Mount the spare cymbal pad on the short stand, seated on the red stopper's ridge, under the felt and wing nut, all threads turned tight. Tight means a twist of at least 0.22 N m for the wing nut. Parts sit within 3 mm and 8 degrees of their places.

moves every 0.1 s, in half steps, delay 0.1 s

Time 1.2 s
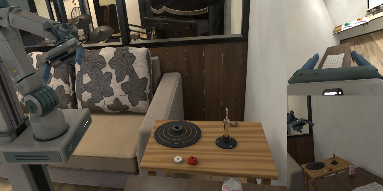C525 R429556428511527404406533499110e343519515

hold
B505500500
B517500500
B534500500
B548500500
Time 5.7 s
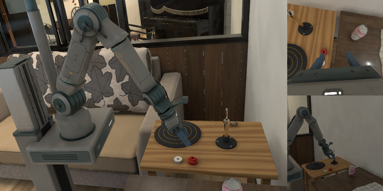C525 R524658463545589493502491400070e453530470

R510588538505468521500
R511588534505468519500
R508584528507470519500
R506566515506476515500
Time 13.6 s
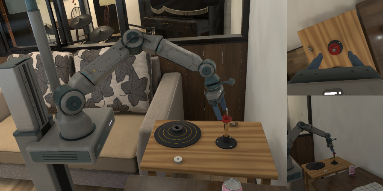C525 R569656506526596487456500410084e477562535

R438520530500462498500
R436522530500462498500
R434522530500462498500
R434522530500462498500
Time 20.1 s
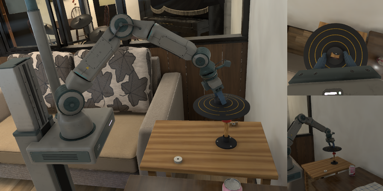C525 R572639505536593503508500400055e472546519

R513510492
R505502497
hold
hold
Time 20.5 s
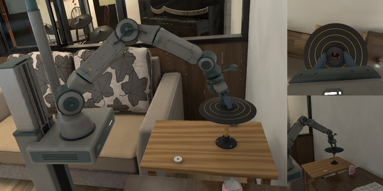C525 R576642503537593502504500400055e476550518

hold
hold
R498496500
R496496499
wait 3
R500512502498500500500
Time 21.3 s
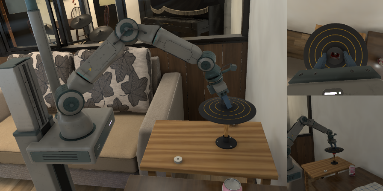C525 R576642503537593502504500400055e476550519

R500528502
R500542502
R500544500
R498538500
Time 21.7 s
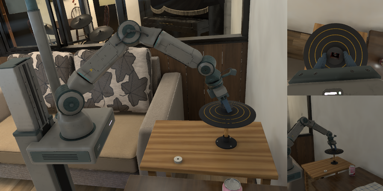C525 R576648504537593501504499400055e477552519

R498528500
R500520500
R498518500
R498512502
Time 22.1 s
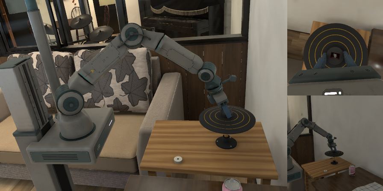C525 R576656503537593501504499400055e480556519

hold
R500500500
hold
R500502500500500500519
hold
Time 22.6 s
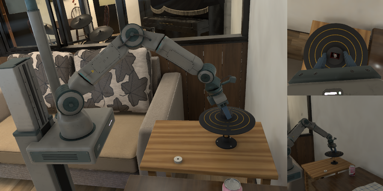C525 R576656503537593501504499400064e480556519

hold
hold
R498496500
R490478498
R478460496500502500488
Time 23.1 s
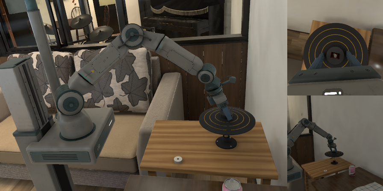C525 R575655503537593501504499400074e479555519

R448456485500508498500
R419468472498518498500
R401482463499524496500
R395498462499528496500
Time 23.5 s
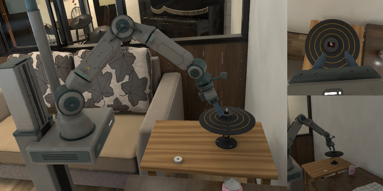C525 R561648499539592496493499400062e468543520

R393514460499530496500
R395528462499530496500
R401544463499528496500
R407558464499528496500
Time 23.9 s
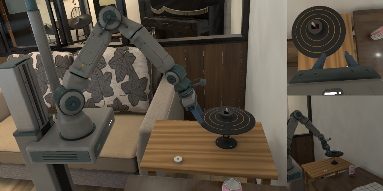C525 R539653491541590487473499404062e459534519

R413570465498528498500
R418578468498526498500e529504422
R424584469499526496500e543518414
R430586472501526496500
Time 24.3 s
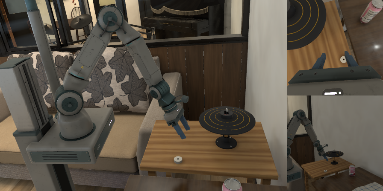C525 R522668484540589478455498411062e465535504

R445588475501524496500
R463586478499524496500
R483570481499520496500
R496548487500512498500
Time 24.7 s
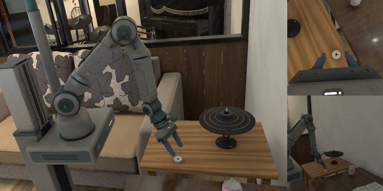C525 R513685480538588471440500420062e477547495

R501524492500506498500
hold
hold
hold
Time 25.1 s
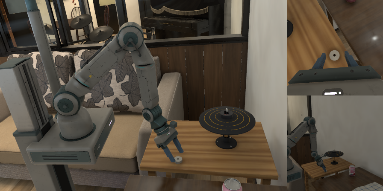C525 R513688479538587470438500421062e480550494

hold
hold
R502500500
hold
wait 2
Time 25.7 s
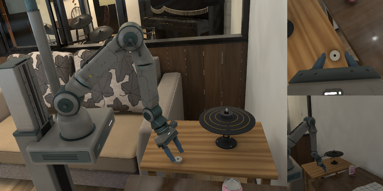C525 R514688479538587470438500421062e480550494

R500512502
R499522504
R502526502
R502520498
R503510496
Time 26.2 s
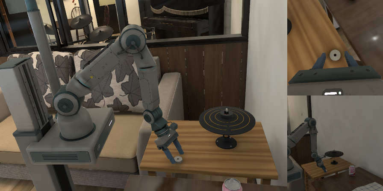C525 R514692479538587470438500421062e482553493

hold
R500500500
R500500500500500500484
hold
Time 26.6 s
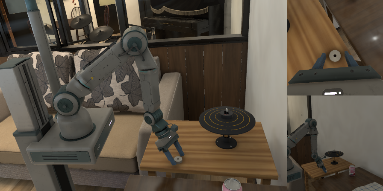C525 R514693479538587470438500421062e483554493

R500500500
hold
R500500500500500500486
hold
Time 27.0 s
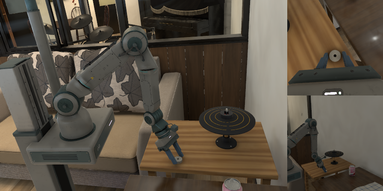C525 R514693479538587470438500421037e483554493

hold
hold
hold
hold
R504478503500498500500
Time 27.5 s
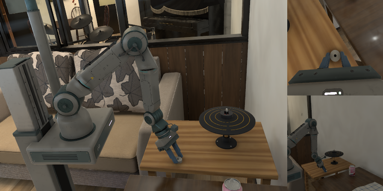C525 R514693479538587470438500421034e483554493

R512452504500496500500
R531428511500488500500e452440531
R547416520500480502500
R559406524500476500500
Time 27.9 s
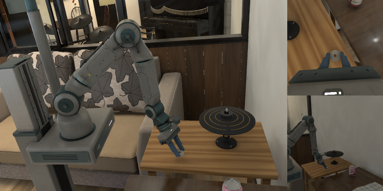C525 R518683480540587472443500418034e478547495

R563402525500474500500
R563404523500474500500
R564406527500476500500
R568408529500478500500
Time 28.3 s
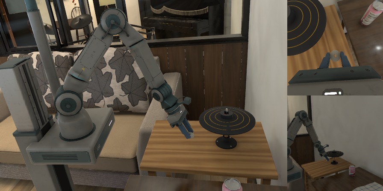C525 R533661486545588481461500408034e462534508

R574412530500476500500e470496574
R580422531498474500500e489502545
R586434530498472500500
R597454536500468500500
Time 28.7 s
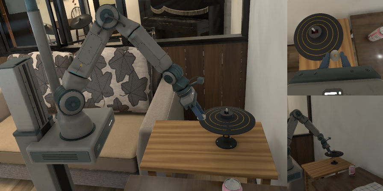C525 R549644493547587490479500402034e459534519

R603476541500466500500
R601496539500470500500
R591506535500476498500
R570514528500482498500
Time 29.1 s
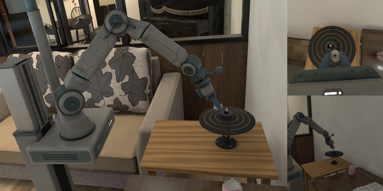C525 R570641501548588500500500400034e469543518

R546516518500488498500
R523510508
R508504503
hold
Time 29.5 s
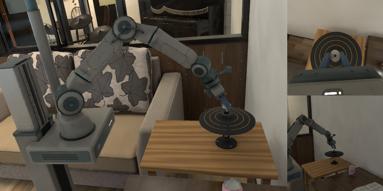C525 R576644504549587502505500400034e474547518

hold
hold
R500506500
R500514498502500500500
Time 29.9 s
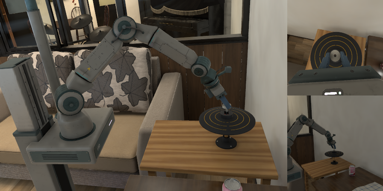C525 R576644504549587502505500400034e474547518

R500522498
R500526498
R500530502
R500528500
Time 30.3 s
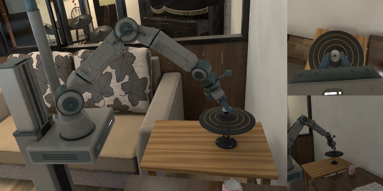C525 R576649504549587503505501400034e476549516

R500516500
hold
hold
hold
R498500500500500502520
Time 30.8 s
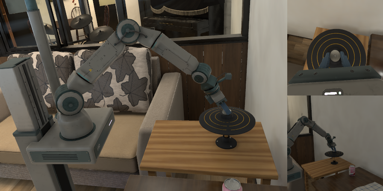C525 R577651504549587503505501400034e477550516

hold
R500500500
hold
R500496500
R493478503
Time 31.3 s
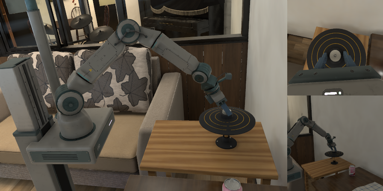C525 R576651504548588503505501400054e477550517

R490458513500500498492
R497452542499506492500
R510460577498512486500
R523472603497514481500
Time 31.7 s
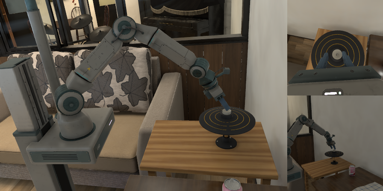C525 R576644509551586501502500400046e471547524

R528480610495514479500
R529490608495516479500
R527502608497518479500
R524528601498518477500
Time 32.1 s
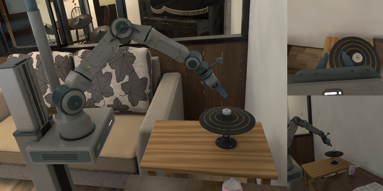C525 R581640531563578493491498400046e466557546

R518554588496520475500
R511580567496518475500
R504594549496516475500
R500604526498516477500e475644565
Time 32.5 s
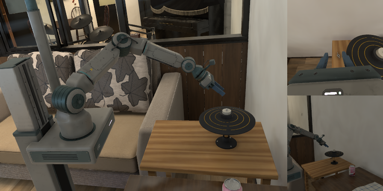C525 R585653548573566482478498403046e461583567

R499608516497516479500e473658550
R509608497497514483500
R522602477498510488500
R534586455499506492500
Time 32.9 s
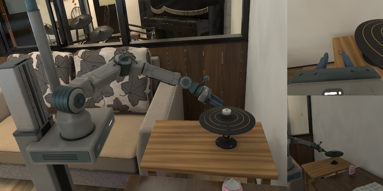C525 R586675550579555472467499406046e458614573

R540564444
R534540453
R523524469
R509512485
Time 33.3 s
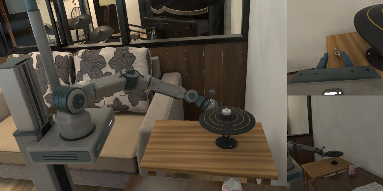C525 R593687540580553471465500406046e465623566

hold
hold
hold
R511510494
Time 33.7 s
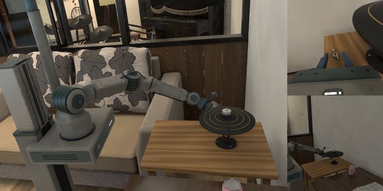C525 R594688539580553471466500406046e466623565

R522520489
R526526488
R519522493
R509512497
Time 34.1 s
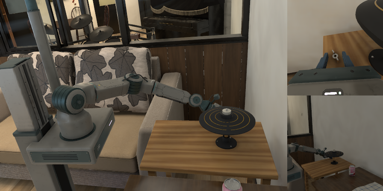C525 R598691537580553471465500406046e469630561

hold
R500500498
R500500498500500500484
hold
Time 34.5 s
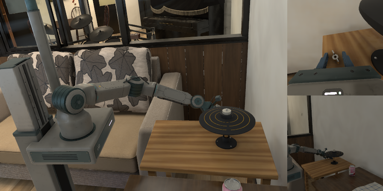C525 R598692537580553471465500406046e470630560

hold
hold
R500500500500500500470
hold
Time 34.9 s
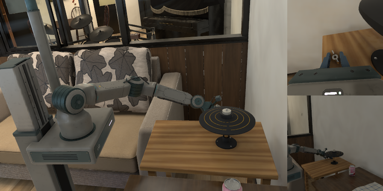C525 R599692537580553471465500406018e470630560

hold
hold
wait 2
R498484512
R498466526500498500500
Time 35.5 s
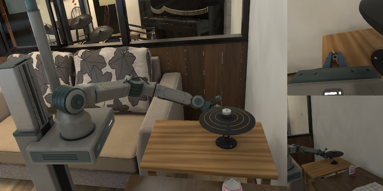C525 R598692537580553471465500406018e469630561

R497452556
R496448576500496500500e482480521
R495436582500494500500e484468524
R497416566500494500500e488450522
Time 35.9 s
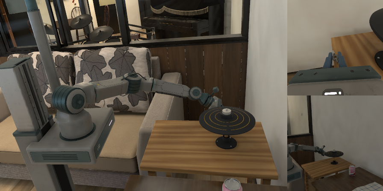C525 R598681551580553473468500405018e466625565

R498402548500494500500e486438522
R498396534e487430518
R497394528500496500500
R497392520500496500500
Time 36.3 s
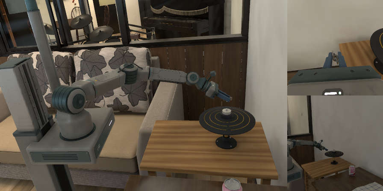C525 R597660560581553476472500404018e464611569

R490398496500494500500
R485406471500492498500
R478432436
R472462410500496500500
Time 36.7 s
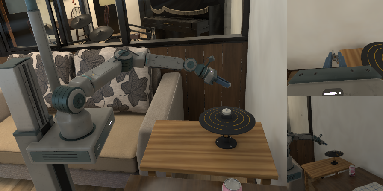C525 R594641555583552480476500403018e460590569

R471488396500496502500
R469496392500494502500
R471500392e539364377
R471498396500494500500e536388368
